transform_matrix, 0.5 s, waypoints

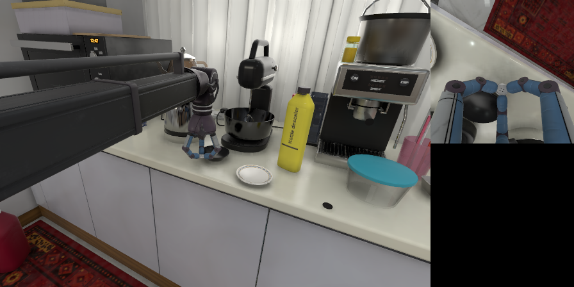R 860 74 814, 0 0 -100, 0 100 0, 18, tips 0 -18 132, 15 8 132, -14 8 132. Camera 303 -246 1154, 82 40 -41, 45 -89 4
matrix: -1.000 0.001 0.002 0.860 0.001 1.000 0.002 0.074 -0.002 0.002 -1.000 0.814; gripper: 0.018; thumb: 0.000 -0.018 0.132; index: 0.015 0.008 0.132; middle: -0.014 0.008 0.132

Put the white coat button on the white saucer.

matrix: -1.000 0.001 0.003 0.874 0.001 1.000 0.000 -0.063 -0.003 0.001 -1.000 0.814; gripper: 0.003; thumb: 0.000 -0.013 0.130; index: 0.008 0.004 0.128; middle: -0.008 0.005 0.129
